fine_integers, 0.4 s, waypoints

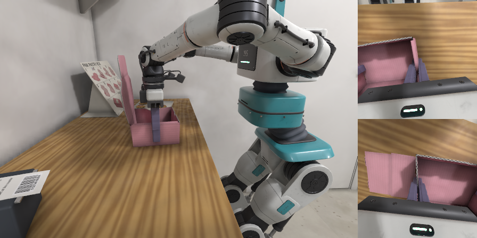R 516 -30 15, -1 -2 -100, -13 99 -2, 3. L 488 184 30, 0 0 -100, -13 99 0, 8. Base. Camera 422 813 290, -2 -95 -30, -100 2 -1
51640,-3047,1509,2087,-31263,254,328,48834,18445,2973,-2086,31327,66,814,0,0,0

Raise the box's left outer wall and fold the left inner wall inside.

51638,-2820,708,2052,-31332,732,3002,48836,18429,2604,-2062,31348,-2,756,1,-1,-1
